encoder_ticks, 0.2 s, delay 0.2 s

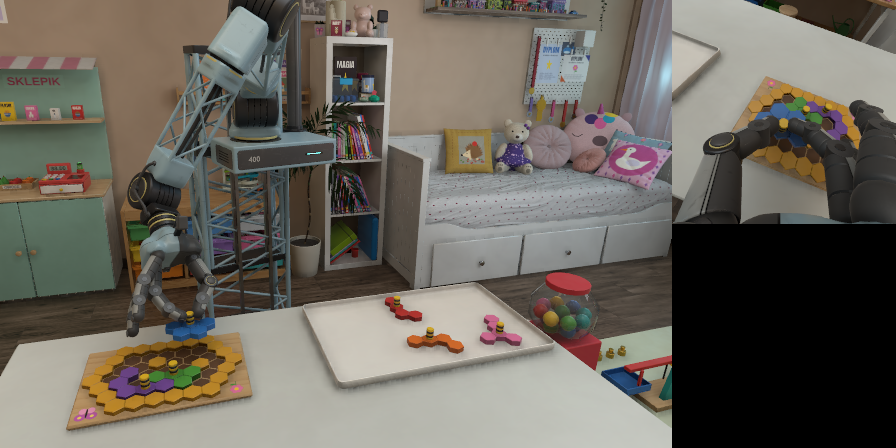R joints 16 57 -37 118 -51 -66 117, 654 -409 100, 79 -3 -62, 4 -99 10, 9, tips 0 -18 175, 30 94 176, 0 14 178, -30 95 176. Torso joints 555. Camera 1459 -606 541, -79 52 -32, 54 84 2
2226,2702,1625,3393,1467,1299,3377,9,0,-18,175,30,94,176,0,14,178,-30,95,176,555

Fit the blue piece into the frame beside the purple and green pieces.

2257,2752,1626,3356,1447,1261,3362,0,0,-5,170,30,94,176,0,-7,169,-30,95,176,554
